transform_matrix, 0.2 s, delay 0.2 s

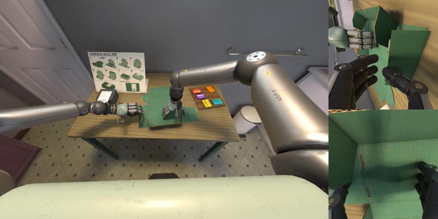R 555 -80 818, 0 0 -100, -11 99 0, 124, tips 0 -72 145, 23 70 147, 0 70 147, -23 70 147. L 542 147 872, 22 -83 -52, -6 52 -85, 7, tips 0 7 141, 23 -18 146, 0 -18 146, -23 -18 146. Base. Camera 124 -2 1459, 60 -2 -80, -3 -100 0
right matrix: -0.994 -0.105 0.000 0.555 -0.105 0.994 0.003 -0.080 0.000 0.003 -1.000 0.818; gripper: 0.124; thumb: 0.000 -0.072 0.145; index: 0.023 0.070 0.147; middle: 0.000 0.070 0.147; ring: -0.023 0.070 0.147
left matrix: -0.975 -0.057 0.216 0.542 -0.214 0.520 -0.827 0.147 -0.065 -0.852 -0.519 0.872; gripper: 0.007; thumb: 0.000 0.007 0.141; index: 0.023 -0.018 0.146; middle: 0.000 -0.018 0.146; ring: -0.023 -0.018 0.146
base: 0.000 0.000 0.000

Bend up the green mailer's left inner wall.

right matrix: -0.994 -0.108 -0.007 0.554 -0.108 0.994 0.005 -0.079 0.007 0.005 -1.000 0.803; gripper: 0.109; thumb: 0.000 -0.058 0.149; middle: 0.000 0.069 0.148; ring: -0.023 0.068 0.147
left matrix: -0.986 -0.076 0.146 0.543 -0.160 0.640 -0.752 0.160 -0.036 -0.765 -0.643 0.856; gripper: 0.021; thumb: 0.000 0.022 0.146; index: 0.023 -0.017 0.146; middle: 0.000 -0.017 0.146; ring: -0.023 -0.017 0.146
base: 0.000 0.000 0.001
